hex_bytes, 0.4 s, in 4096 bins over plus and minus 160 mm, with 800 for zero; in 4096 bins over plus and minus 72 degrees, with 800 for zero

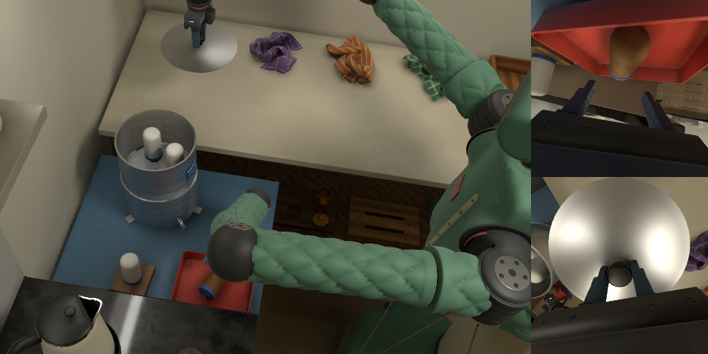R -105 1199 1405, 0 100 0, 30 0 96, 35. L -16 1515 820, -45 56 -69, 84 0 -55, 75. Camera 1608, 6 80 60, 100 -8 0

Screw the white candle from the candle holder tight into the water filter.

7F78017F8800800800C584DF5BD6F38069F7804512
